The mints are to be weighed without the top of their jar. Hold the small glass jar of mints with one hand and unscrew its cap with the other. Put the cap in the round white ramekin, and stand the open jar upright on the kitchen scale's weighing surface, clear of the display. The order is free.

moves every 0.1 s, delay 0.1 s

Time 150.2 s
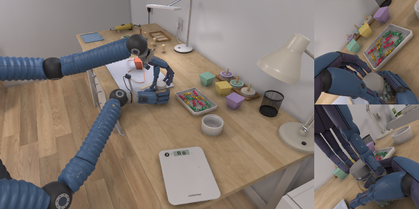C537 R507660496556521580582499443041t515515647i522575640m505567642r489578638e411681359 L504646486499600501405499469073t515501643i524413642m506412642r489418637e370634507

L500498501499550499500t500499500i500503500m500504500
L501498501499549499500i500502500m500504500e505488500
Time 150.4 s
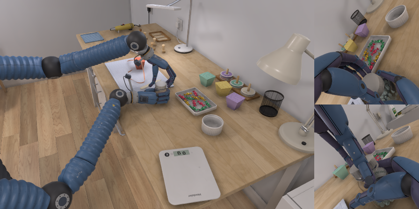C537 R507660496556521580582500443041t515515647i522575640m505567642r489578638e411681359 L504646487499600501400499507072t515502642i523415642m506414642r489416637e368634510

L501497500499549500500m500502500
R500498498t502545494m500488497 L501497500499549500500e521480486
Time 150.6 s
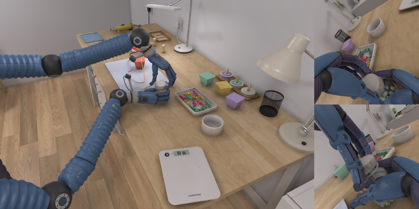C537 R507660496556521580582500443041t515515647i522575640m505567642r489578638e411680358 L504646487500600501409499542070t515501643i523416642m506416642r489416637e368631510

L501499499499549500500
L501498500499549500500
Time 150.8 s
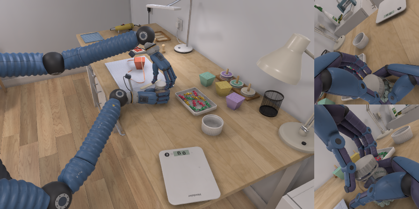C537 R507660496556521580582500443040t515516648i522575640m505567642r489578638e411680358 L504646487500600500430500572070t515501643i523416642m506416642r489416637e372627508

L501497499500548500500e538461467
L501498499500544500500
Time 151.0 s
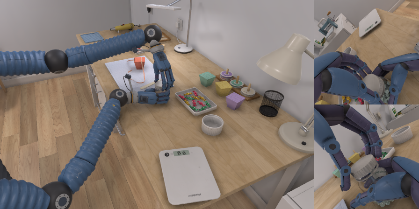C537 R507660496556521580582500443040t514517648i522575640m505567642r489578638e411680358 L505646487500600500461500592070t515501643i523416642m506416642r489416637e379622502

R499499499 L500497499500535500500
L499497498500525500500
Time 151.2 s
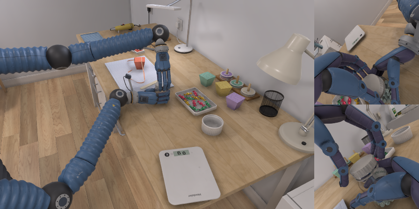C537 R507660496556521580582500443040t514517648i522575640m505567642r489578638e411681358 L505646487500600499491501600070t515501643i523416642m506416642r489416637e386613496

L499497499501515500500
hold
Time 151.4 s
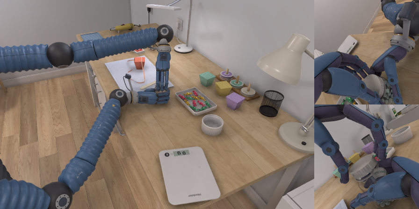C537 R507660496556521580582500443040t514517648i522575640m505567642r489578638e411681358 L505646487501600499507501600070t515501643i523416642m506416642r489416637e391608490

R500499500 L498499499
hold
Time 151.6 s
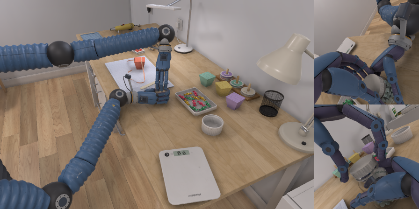C537 R507660496556521580582500443040t514517648i522575640m505567642r489578638e411681358 L505646487500600499509501600070t515501643i523416642m506416642r489416637e392605487

hold
hold
hold
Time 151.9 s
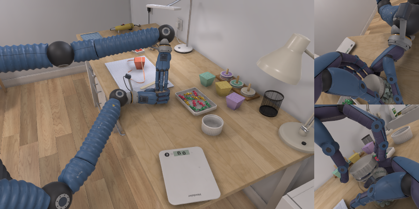C537 R507660496556521580582500443040t514517648i522575640m505567642r489578638e411681359 L505646487500600500509500600070t515501643i523416642m506416642r489416637e392606487

L497497498
hold
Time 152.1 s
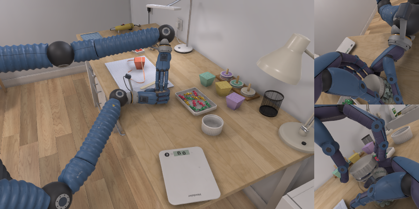C537 R507660496556521580582500443040t514517648i522575640m505567642r489578638e411681359 L505646487500600500509500600070t515501643i523416642m506416642r489416637e392606487

hold
hold
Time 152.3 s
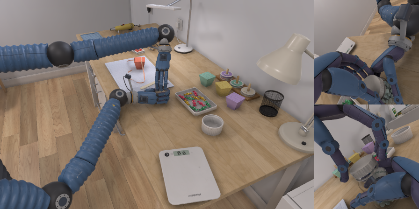C537 R507660496556521580582499443040t514517648i522575640m505567642r489578638e411681359 L505646487500600500509500600070t515501643i523416642m506416642r489416637e392606488

L499499498t500497500i500504500m500504500r500503500
Lt500494501i500507500m500507500r500507500
Lt500491501i500510500m500510500r500510500
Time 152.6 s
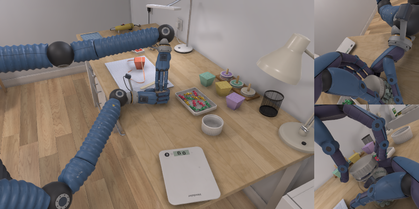C537 R507660496556521580582499443040t514517648i522575640m505567642r489578638e411681359 L505646487500600500509500600068t515500643i523417642m506417642r489417637e392606488

Lt500501500i500510500m500510500r500511500
Lt500502500i500511500r500510500
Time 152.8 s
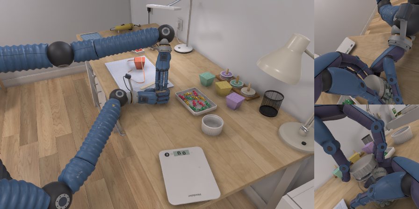C537 R507660496556521580582500443040t514517648i522575640m505567642r489578638e411681359 L505646487500600500509500600059t515497643i523423642m506423642r489423637e392606488

Lt500493501i499502499m500501499r500503500
Lt501477503i499504498m500502498
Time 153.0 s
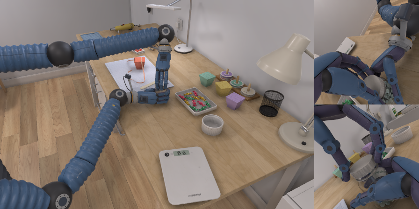C537 R507660496556521580582499443040t514517648i522575640m505567642r489578638e411681359 L505646487500600500509500600057t515499643i524428643m506426643r489430637e392606488

Lt501466503i498510497m500505498
Lt501468502i499515496m500509497
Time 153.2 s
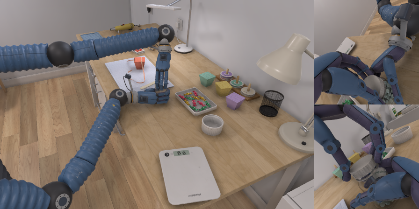C537 R507660496556521580582500443040t514517648i522575640m505567642r489578638e411681359 L505646487500600500509500600055t515495643i523426642m506424642r489430637e392606488

Li498517496m500512497r500501500
Lt501471501
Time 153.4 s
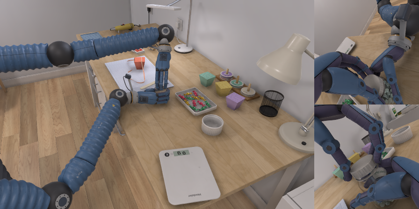C537 R507660496556521580582500443040t514517648i522575640m505567642r489578638e411681359 L505645488500600500509500600052t515492644i523426642m506424642r489430637e392606488

L499499497500499500500
L499499497500497500500
L499499497500496500500
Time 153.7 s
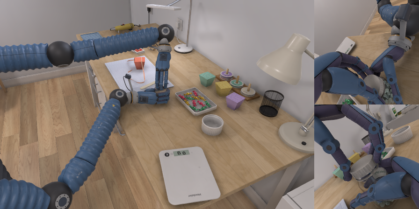C537 R507660496556521580582500443040t514517648i522575640m505567642r489578638e411681359 L505645488500600500508500600052t515492644i523426642m506424643r489430637e392606488

L499499497499494500500
L499499497499490500500
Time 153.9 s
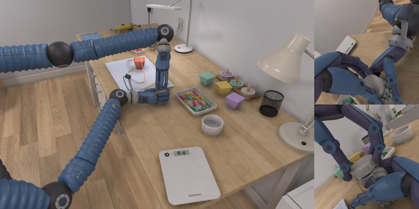C537 R507660496556521580582500443040t514517648i522575640m505567642r489578638e411681358 L505645488500600500506500600052t514492644i523426642m506424643r489430637e391607489

L499499497500483500500
L499499498500475500500e482520520
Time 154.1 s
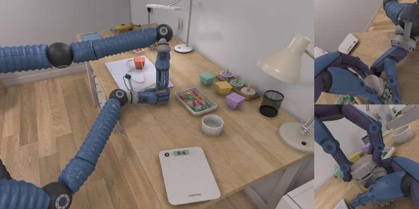C537 R507660496556521580582500443040t514517648i522575640m505567642r489578638e411681358 L505645488500600500499500600052t514492644i523426642m506424643r489430637e389609492

L498499498499468500500
L498499498499462499500
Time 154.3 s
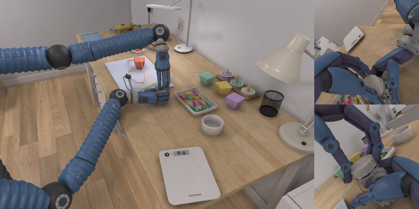C537 R507660496556521580582500443040t514517648i522575640m505567642r489578638e411681358 L505645487500600501481499598052t514492644i523426642m506424643r489430637e385614497

L498499498500459499500t503471501r500504499
L498499498500458499500e473520523
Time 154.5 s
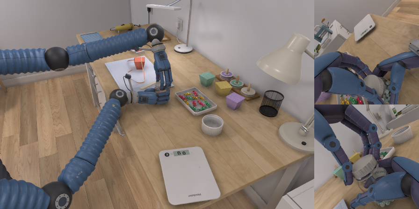C537 R507660496556521580582500443040t514517648i522575640m505567642r489578638e411680358 L504645487500600500455500589052t514492644i523426642m506423643r489430637e379620503

L499499498499457499500
R500498498 L498499498499457499500
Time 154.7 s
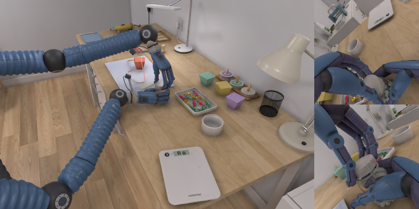C537 R507660496556521580582499443040t514517648i522575640m505567643r489578638e411680358 L504645487500600501430499571052t514492644i523426642m506423643r489431637e373624508

R500499498 L498499498500457500500
L499499498500457500500
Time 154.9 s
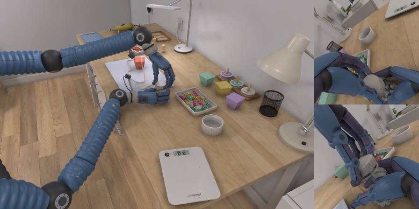C537 R507660496556521580582499443040t513517648i522575640m505567643r489578638e411680358 L504645487500600500411500546052t514491644i523425642m506423643r489431637e368626512

L499499498500457499500t503473501i498518495m500514496
L498499498501457500500
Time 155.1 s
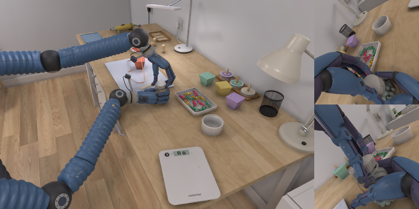C537 R507660496556521580582499443040t513517648i523575640m505567643r489578638e411680359 L504645487500600500401500515052t515491644i523425643m506423643r489431637e366627514

L498499498501460500500
Rt505544493i498476495m500487495r500491498 L499499498501465500500e511499490
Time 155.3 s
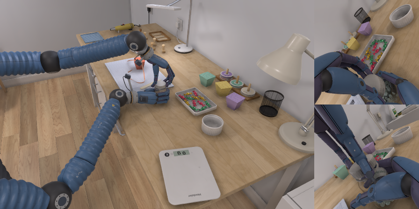C537 R506660496556521580582499443040t513517648i523575640m506567643r489578638e411680359 L504645486500600500401500484052t516490644i523425643m506423643r489432637e367628513

L499499499501470500500
R501499499 L498499499501473500500
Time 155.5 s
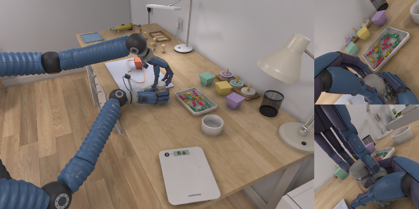C537 R506660496557521580582499442041t513516647i523575640m506568642r489578638e411681359 L504645486500600500409500459052t516491644i523425643m506423643r489432637e369628511

Rt505546495m500487496 L498499498501476500500t499473501i498519495r500501500
L498499499501479500500
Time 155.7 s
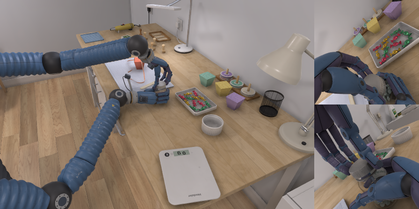C537 R506660496557521580582499442044t513512646i523575640m506567642r489578638e411681359 L504645486501600500419500441052t517490644i523424643m506423643r489432637e371627509

L499499499501481501500
L499499499501483501500
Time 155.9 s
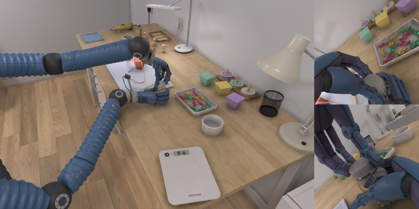C537 R506660496557520580582499442044t513512646i523575640m506567642r490578638e411681359 L504645486501600500429500429052t517490644i524424643m506423643r489432637e373627506

L498499499500484501500e510497489
L498498499500485500500t498474501r501501500
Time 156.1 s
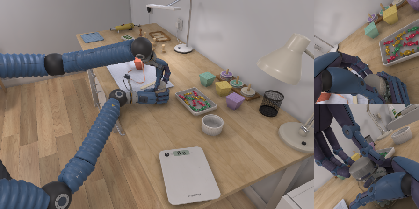C537 R506660496557520580582499442044t513513647i523575640m506567642r490578638e411681359 L504645486500600500439500421052t517490644i524424643m506423643r489432637e376627504

L498497499501487500500
L498495499501490501500
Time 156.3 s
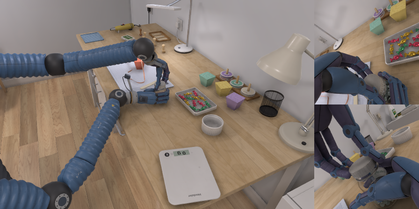C537 R506660496557520580582499442044t513513647i523575640m506567642r490578638e411681359 L504645486501600499448500415052t516490644i524424643m506423643r489432637e377626502

L498494499500493501500
hold
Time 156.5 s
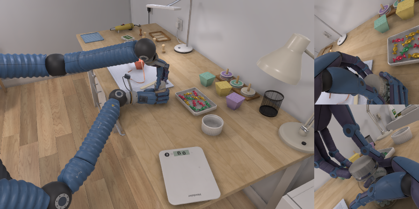C537 R506660496557520580582499442044t513513647i523575640m506567642r490578638e411681359 L504644486500600500455500411052t516490644i524425643m506423643r490432637e379626500

Rt504549494i498474493m500485494
L498497499501500500500
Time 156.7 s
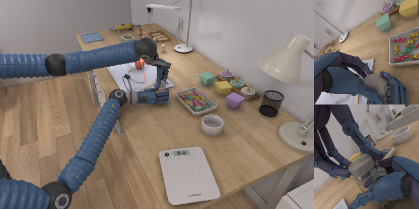C537 R506660496557520580582498442044t513513647i523575640m506567642r490578638e411681359 L504644486500600499457500410052t516490644i524425643m506423643r490432637e379625500

hold
hold
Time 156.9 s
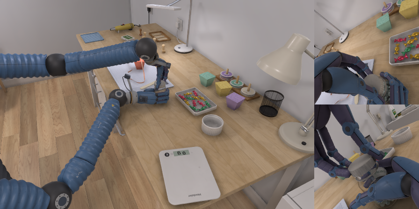C537 R506660496557520580582498442042t513514647i523574639m506567642r490579638e411681359 L504644486500600500457500410052t516490644i524425643m506423643r490432637e379625500

hold
hold
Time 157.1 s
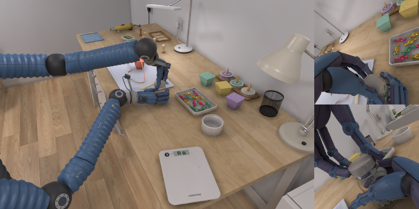C537 R506660496557520580582499442042t513514647i523574639m506567642r490579638e411681359 L504644486500600500457500410052t516490644i524425643m506423643r490432637e379625500

hold
hold
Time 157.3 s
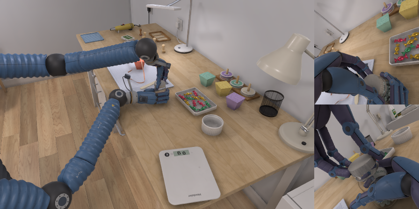C537 R506660496557520580582499442042t513514647i523574639m506567641r490579638e411681359 L504644486500600500457500410052t516490644i524425643m506423643r490432637e379625500

hold
hold
